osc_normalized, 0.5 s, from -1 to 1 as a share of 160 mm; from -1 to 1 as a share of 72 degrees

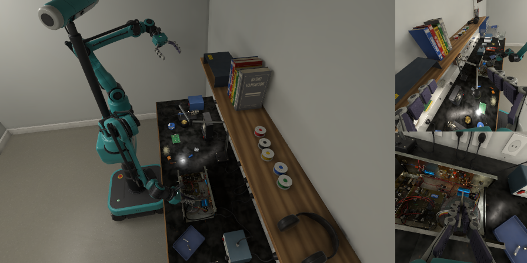R 455 -592 83, 71 2 -71, 2 -100 0, 7. L 456 90 655, 47 -75 -45, -85 -53 -1, 116. Camera 379 -1182 1278, 13 69 -72, 98 -18 0

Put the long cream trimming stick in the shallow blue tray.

[-0.076, 0.005, 0.197, 0.000, 0.000, 0.000, 1.00, -0.001, 0.002, 0.000, 0.000, 0.000, 0.000, -1.00]
